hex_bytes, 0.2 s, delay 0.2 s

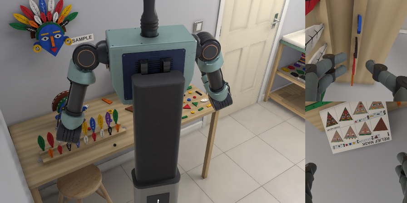R 127 754 1524, -35 60 72, -93 -12 -35, 126, tips 0 -75 146, 12 74 147, -12 74 147. L -451 1089 1148, -27 94 -19, 58 0 -82, 30, tips 0 24 146, 12 -23 147, -12 -23 147. Base. Camera 1979, 1 58 81, 100 -1 0

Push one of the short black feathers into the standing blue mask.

80080080080080080000080080080080080080080080080081F7FF84B800800800C2D800800800800800800800800800800800800
